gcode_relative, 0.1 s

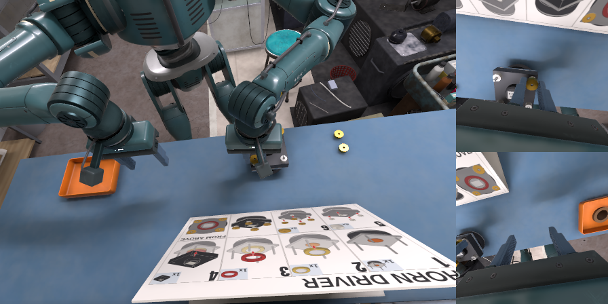R 426 -189 164, 0 -1 -100, -36 -93 1, 68. L 497 39 90, 0 1 -100, -46 -89 0, 24. Base. Camera 705 -56 587, -45 8 -89, 41 90 -13

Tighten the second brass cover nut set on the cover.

T2 G91 G1 X0.0 Y0.0 Z0.0 A-0.1 B0.0 C-12.0 S14.8
